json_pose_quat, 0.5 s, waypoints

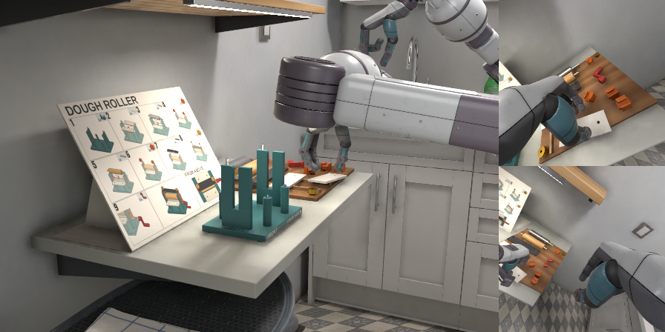R 600 -348 1191, 0 0 -100, 100 0 0, 9, tips 21 37 153, 23 79 155, 9 55 93. L 664 -116 923, -4 1 -100, -100 -2 4, 40, tips 22 -28 153, 30 -88 154, 6 -89 155. Base. Camera 235 1229 1249, 43 -87 -23, -90 -44 0
{"right": {"position": [0.600, -0.348, 1.191], "rotation": [0.000, -0.707, -0.707, 0.000], "gripper": 0.009, "thumb": [0.021, 0.037, 0.153], "index": [0.023, 0.079, 0.155], "middle": [0.009, 0.055, 0.093]}, "left": {"position": [0.664, -0.116, 0.923], "rotation": [0.009, 0.715, -0.699, -0.017], "gripper": 0.040, "thumb": [0.022, -0.028, 0.153], "index": [0.030, -0.088, 0.154], "middle": [0.006, -0.089, 0.155]}, "base": [0.000, 0.000, 0.000]}

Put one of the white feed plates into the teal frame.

{"right": {"rotation": [0.002, -0.707, -0.707, 0.003], "middle": [0.008, 0.054, 0.093]}, "left": {"position": [0.653, -0.094, 0.919], "rotation": [-0.017, 0.664, -0.747, 0.019], "gripper": 0.053, "thumb": [0.022, -0.020, 0.153], "index": [0.030, -0.097, 0.154], "middle": [0.006, -0.097, 0.155]}}
